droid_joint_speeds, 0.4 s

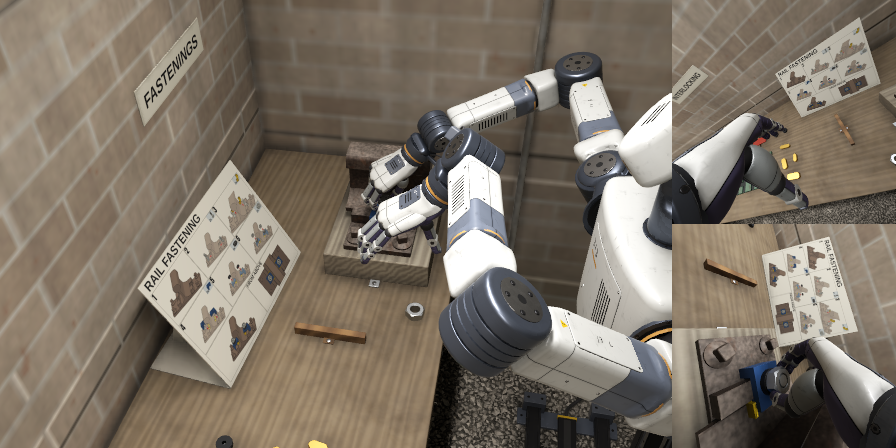R joints 58 95 -72 113 73 -37 -9, 481 -483 158, 17 -30 -94, 88 48 0, 33, tips 15 23 124, 23 71 125, 6 72 125, -10 41 61, -21 39 55. L joints 125 10 -91 106 -92 89 -85, 446 -69 399, 0 0 -100, -100 0 0, 96, tips 15 12 123, 21 -106 124, 4 -106 125, -13 -107 122, -28 -104 102. Torso joints 707. Base. Camera 458 796 1223, 8 -74 -66, -100 -6 -6

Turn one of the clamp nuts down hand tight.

[-0.01, 0.01, 0.01, -0.20, 0.91, 0.06, -1.27, 0.81, 0.000, 0.000, 0.000, 0.001, 0.003, 0.001, 0.000, 0.000, 0.000, 0.000, 0.002, -0.008, -0.002, 0.003, -0.007, 0.00, 0.00, 0.00, 0.00, 0.00, 0.00, 0.00, 0.00, 0.000, 0.000, 0.000, 0.000, 0.000, 0.000, 0.000, 0.000, 0.000, 0.000, 0.000, 0.000, 0.000, 0.000, 0.000, 0.000, 0.000, 0.000, 0.000]
